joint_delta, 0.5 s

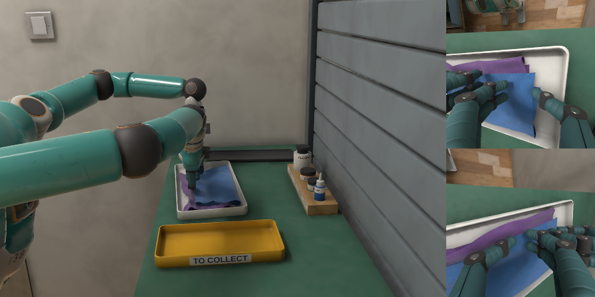R joints 126 12 -82 62 105 -57 -13, 493 278 30, -2 50 -87, 6 87 50, 14, tips 0 -16 145, 12 16 147, -12 16 146. L joints 83 94 -53 92 115 -81 -75, 509 377 29, -2 -33 -94, 6 94 -33, 37, tips 0 26 144, 12 -28 146, -12 -28 146. Torso joints 339. Base. Camera 497 -819 477, 7 95 -31, 100 -8 -3

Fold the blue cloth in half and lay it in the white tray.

R500499500498500500499505t500496501i500500500m500500500 L482521501532512518505509t500508502i500500500m500500500 B500500500
